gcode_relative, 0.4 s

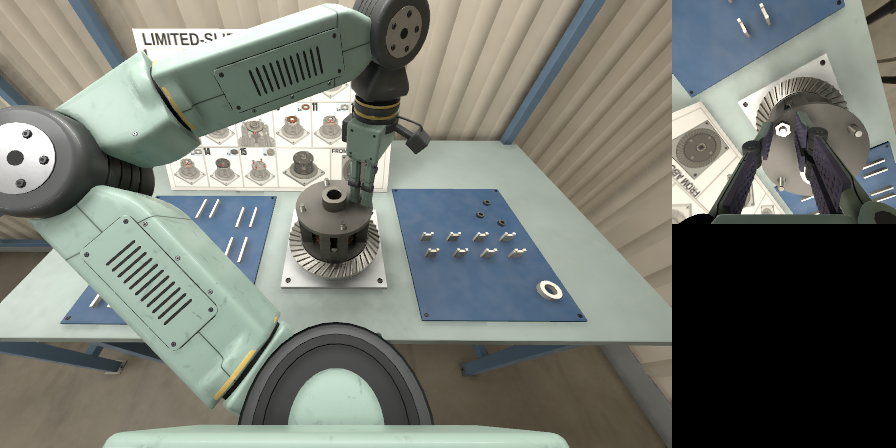R 567 -56 163, 0 1 -100, -88 47 0, 26. Base. Head 0 50. Camera 233 0 459, 64 0 -77, 0 -100 0

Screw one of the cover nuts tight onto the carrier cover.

G91 G1 X0.3 Y-0.1 Z-0.1 A0.0 B0.1 C50.8 S26.5
